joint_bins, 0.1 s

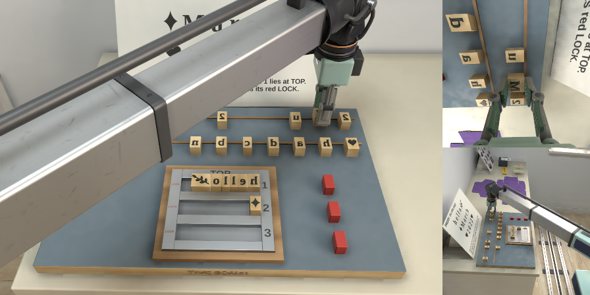R joints -47 90 257 257 0 -90 46, 715 712 61, 0 0 -100, -1 100 0, 27. Torso joints 606. Camera 551 103 584, -3 70 -72, 100 4 -1

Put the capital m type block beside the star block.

129 130 120 120 128 126 127 48 128
